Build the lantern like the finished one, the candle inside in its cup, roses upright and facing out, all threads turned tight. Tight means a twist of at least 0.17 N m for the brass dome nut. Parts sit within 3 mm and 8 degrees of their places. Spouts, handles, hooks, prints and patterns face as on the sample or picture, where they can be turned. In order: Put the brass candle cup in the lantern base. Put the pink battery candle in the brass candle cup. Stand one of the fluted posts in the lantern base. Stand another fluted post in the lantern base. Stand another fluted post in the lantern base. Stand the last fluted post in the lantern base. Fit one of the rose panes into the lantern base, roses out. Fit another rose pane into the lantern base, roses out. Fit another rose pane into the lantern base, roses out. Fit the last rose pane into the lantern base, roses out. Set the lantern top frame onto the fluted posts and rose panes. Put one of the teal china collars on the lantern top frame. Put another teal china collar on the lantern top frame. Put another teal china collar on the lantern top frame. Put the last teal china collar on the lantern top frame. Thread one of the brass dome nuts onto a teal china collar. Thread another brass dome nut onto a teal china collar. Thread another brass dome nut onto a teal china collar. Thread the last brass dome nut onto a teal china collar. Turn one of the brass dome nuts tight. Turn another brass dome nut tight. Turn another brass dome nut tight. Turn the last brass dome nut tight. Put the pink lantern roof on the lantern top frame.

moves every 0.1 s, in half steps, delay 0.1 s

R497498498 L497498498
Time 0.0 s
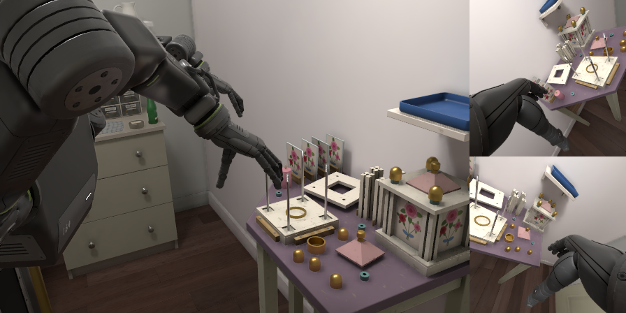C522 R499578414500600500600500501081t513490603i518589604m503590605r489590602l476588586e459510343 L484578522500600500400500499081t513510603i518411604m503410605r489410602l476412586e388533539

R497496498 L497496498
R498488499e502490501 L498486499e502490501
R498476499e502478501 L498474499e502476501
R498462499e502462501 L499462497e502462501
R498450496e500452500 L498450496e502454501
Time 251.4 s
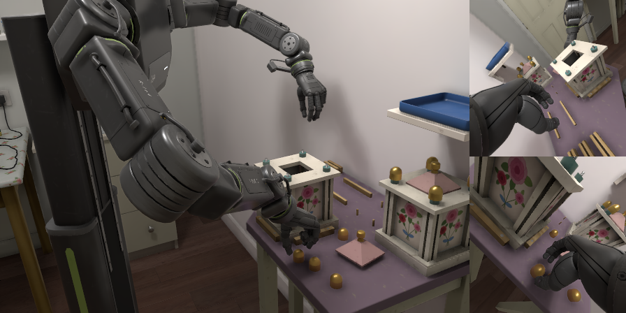C522 R524630437500600500586500551035t513516605i520563605m505563605r492534555l482533550e474551366 L544583525500600500464500593025t512480604i520442605m505442605r492467555l482467550e485512592

hold
hold
hold
Rt500504500i500497500m500497500
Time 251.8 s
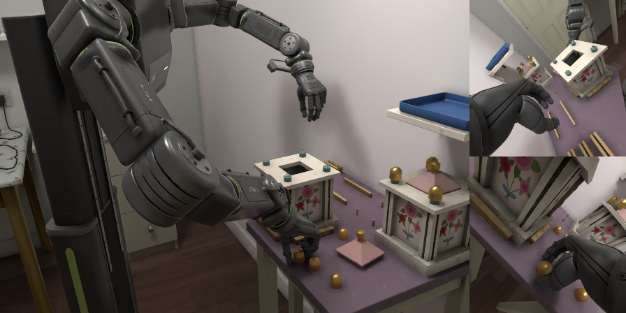C522 R524635437500600500586500551035t513516605i520563605m505563605r492534555l482533550e474553367 L544583525500600500464500593025t512480604i520442605m505442605r492467555l482467550e485512592

Rt500507500i500491500m500492500
Ri500489500m500489500
Rt500506500i500494500m500495500
Rt500505500i500496500m500495500
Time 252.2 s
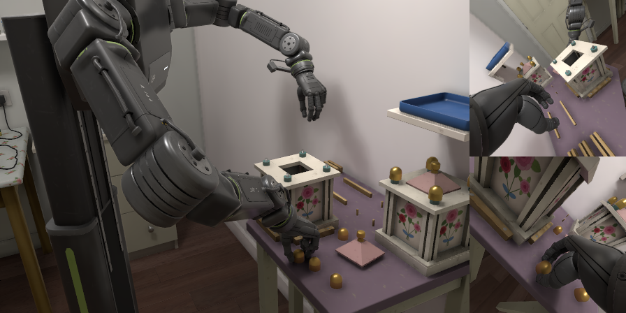C522 R524635437500600500586500551022t513521605i520556606m506556605r492534555l482533550e474553367 L544583525500600500463500593025t512480604i520442605m505442605r492467555l482467550e485512592

Rt500505498i500497499m500499499
Rt501510497i499494498m500496498r500500498l500500499
Rt502515495i499492497m499494497l501500498
Rr500500497
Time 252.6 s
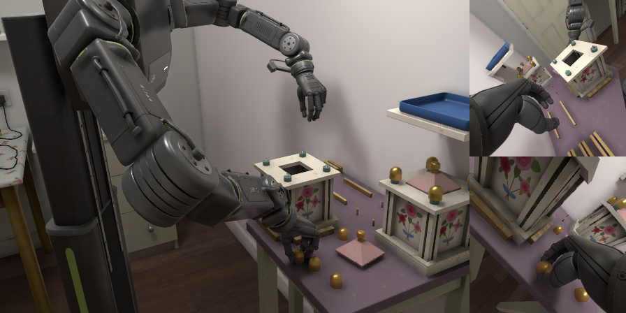C522 R524635437500600500586500551019t512523605i520554606m506554605r492534555l482533550e474553367 L544583525500600500464500593025t512480604i520442605m505442605r492467555l482467550e485512592

R498486499t502515496i499491498m500493498l501500498
R497470501r500500498l500500498e508480491
R498438499i498491497r500500498l500500498
R498410499
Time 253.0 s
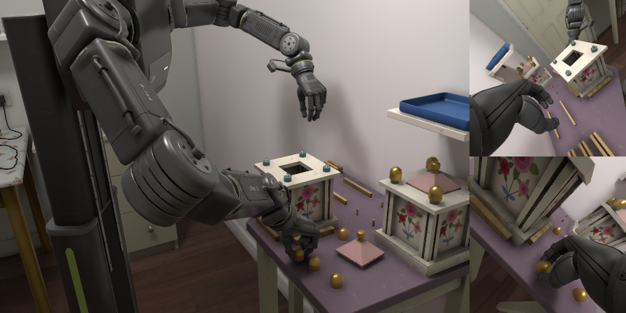C522 R524633437500600500586500551017t513524604i521554606m506553605r492534552l483533547e474552366 L544583525500600500464500593025t512480604i520442605m505442605r492467555l482467550e485512592

R498388503r500500498l500501498
R499374509500498500500
R501370520r500500498l500501498e519442482
R504370531500496500500e530446494
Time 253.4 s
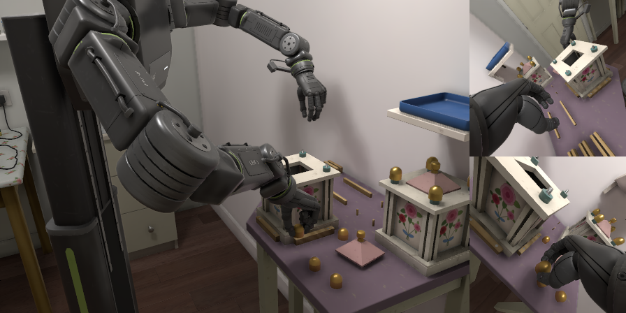C522 R524616438500600500586500551017t513524604i520553605m506553605r492534550l482534545e475544362 L544583525500600500464500593025t512480604i520442605m505442605r492467555l482467550e485512592

R508378550e546456511
R511388567500496500500r500501499l500501499
R515402586500494500500
R516416599500492500500
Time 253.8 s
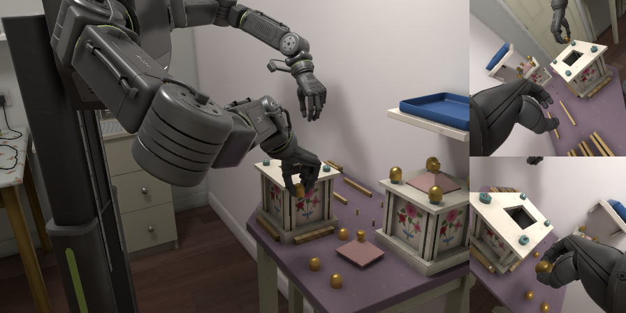C522 R526596445501600500585499552017t513524604i520553605m506553605r492534548l482534543e481536362 L544583525500600500464500593025t512480604i520442605m505442605r492467555l482467550e485511592

R519434613500492500500
R520450619500492500500r499501499e587494598
R520470626502492501500
R522486627500492500500
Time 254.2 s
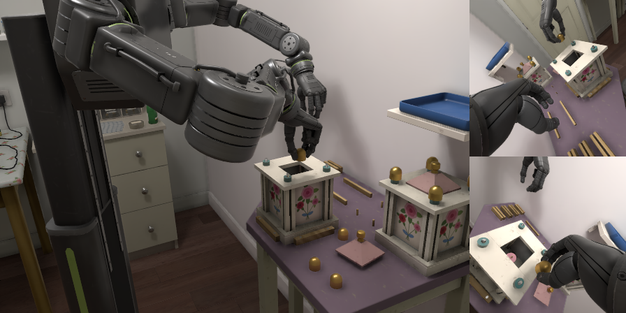C522 R529584463500600500583500556017t513524604i520553605m506553605r492535548l482535543e495535375 L544583525500600500463500593025t512480604i520442605m505442605r492467555l482467550e485511592

R521504629501492498500
R521516621501492498500
R516528596e528520592
R511536567503494499500e514518566
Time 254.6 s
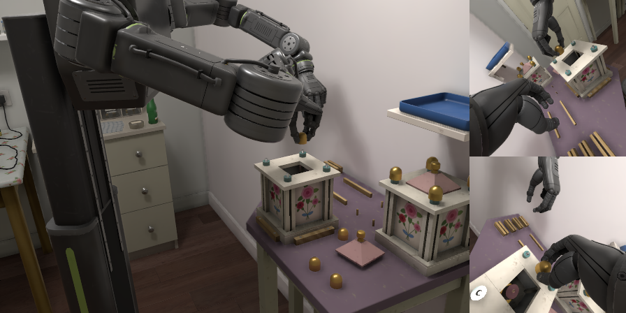C522 R534583484500600499580501560017t513524604i520553605m506553605r491535547l482535543e505537394 L544583525500600500463500593025t512480604i520442605m505442605r492467555l482467550e485511592

R506536535
R501528513501498498500
R499516502
hold
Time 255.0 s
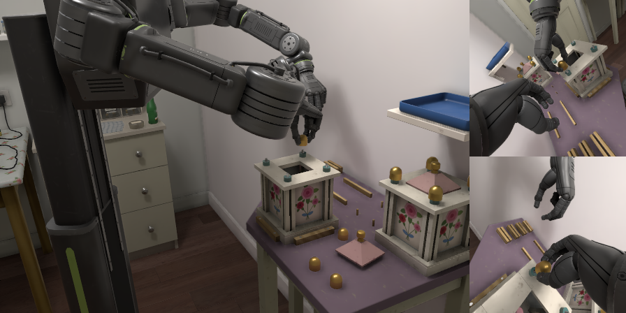C522 R535589493500600500579500562017t513524604i520553605m506553605r491535547l482535543e507540403 L544583525500600500463500593025t512480604i520442605m505442605r492467555l482467550e485511592

R498502499
hold
hold
hold
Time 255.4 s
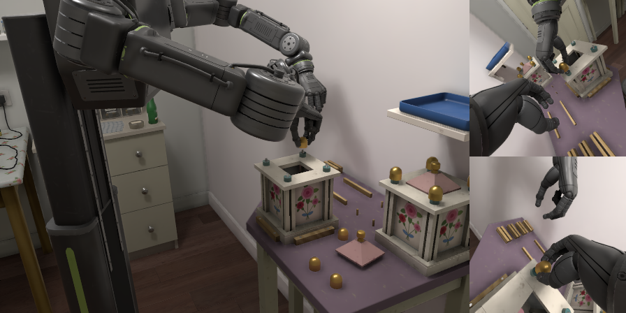C522 R535590493500600500579500562017t513524604i520553605m506553605r491535547l482535543e507541403 L544583525500600500463500593025t512480604i520442605m505442605r492467555l482467550e485511592

hold
hold
R496498495
hold
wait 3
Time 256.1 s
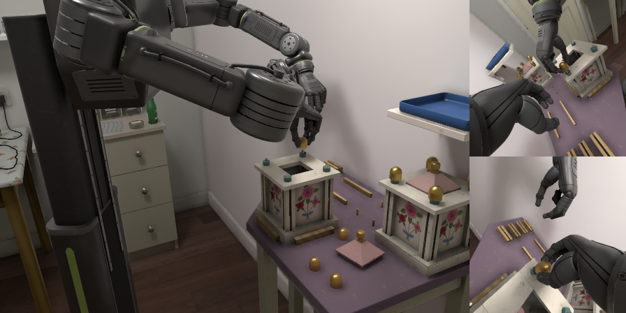C522 R535590493500600500579500562017t513524604i520553605m506553605r491535547l482535543e507541403 L544583525500600500464500593025t512480604i520442605m505442605r492467555l482467550e485511592

R498502499
R499506497499500497500
R499508497
R497510498
R497512498
